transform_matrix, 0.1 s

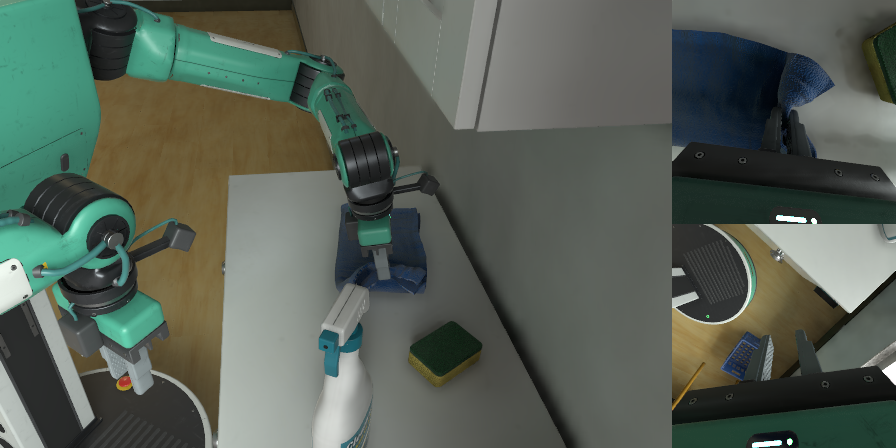R 460 -142 151, 1 1 -100, 99 -11 1, 28. L 601 264 56, 19 8 -98, 41 -91 0, 8. Camera 832 -397 645, -35 73 -59, 89 45 2
right matrix: 0.114 0.993 0.008 0.460 0.993 -0.114 0.009 -0.142 0.010 0.007 -1.000 0.151; gripper: 0.028
left matrix: 0.892 0.410 0.189 0.601 0.402 -0.912 0.082 0.264 0.205 0.003 -0.979 0.056; gripper: 0.008

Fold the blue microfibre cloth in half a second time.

right matrix: 0.114 0.993 0.008 0.460 0.993 -0.114 0.010 -0.142 0.011 0.007 -1.000 0.151
left matrix: 0.893 0.406 0.192 0.600 0.400 -0.914 0.073 0.266 0.205 0.011 -0.979 0.058; gripper: 0.007
